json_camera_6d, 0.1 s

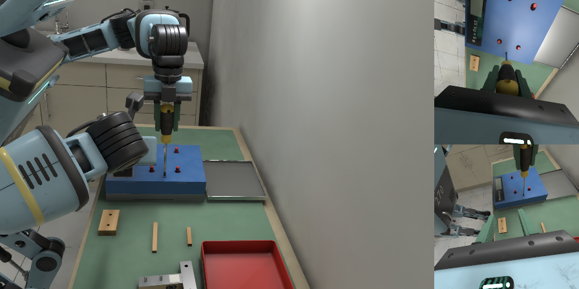R -178 24 729, -16 13 98, 99 1 16, 48. L -126 -47 905, -9 90 43, 98 -1 21, 33. Base. Camera 1393, 9 -90 -43
{"right": {"position": [-0.178, 0.024, 0.729], "rotation": [-0.010, -0.991, 0.131, 0.987, 0.012, 0.163], "gripper": 0.048}, "left": {"position": [-0.126, -0.047, 0.905], "rotation": [-0.192, -0.435, 0.880, 0.978, -0.006, 0.210], "gripper": 0.033}, "base": [0.000, 0.000, 0.000]}

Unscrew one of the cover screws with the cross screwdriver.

{"right": {"position": [-0.178, 0.025, 0.729], "rotation": [-0.009, -0.991, 0.131, 0.987, 0.012, 0.163], "gripper": 0.048}, "left": {"position": [-0.126, -0.044, 0.906], "rotation": [-0.640, -0.379, 0.668, 0.764, -0.221, 0.607], "gripper": 0.000}, "base": [0.000, 0.000, 0.000]}
